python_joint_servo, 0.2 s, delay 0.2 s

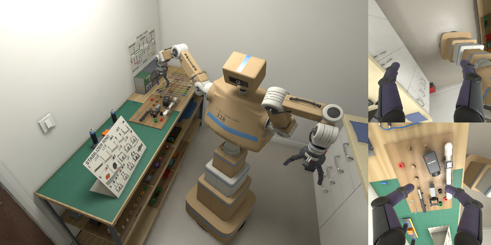R joints 12 130 -99 75 -7 55 -25, -35 -755 213, 0 1 -100, -22 98 1, 64, tips 0 -40 141, 0 40 141. L joints 143 -13 81 114 84 55 -109, 222 455 384, 0 0 -100, 0 -100 0, 126, tips 0 75 146, 0 -74 147. Torso joints 525. Base. Camera 1009 479 1164, -56 -52 -65, -69 72 1
right.servo_j([0.209, 2.273, -1.728, 1.303, -0.128, 0.956, -0.428])
right.gripper.move(0.064)
right.move_thumb(0.000, -0.040, 0.141)
right.move_index(0.000, 0.040, 0.141)
left.servo_j([2.497, -0.229, 1.409, 1.994, 1.462, 0.953, -1.899])
left.gripper.move(0.126)
left.move_thumb(0.000, 0.075, 0.146)
left.move_index(0.000, -0.074, 0.147)
torso.move(0.525)
base.move(0.000, 0.000, 0.000)

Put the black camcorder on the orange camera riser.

right.servo_j([0.303, 2.119, -1.905, 1.303, 0.006, 0.790, -0.665])
right.move_index(0.000, 0.040, 0.142)
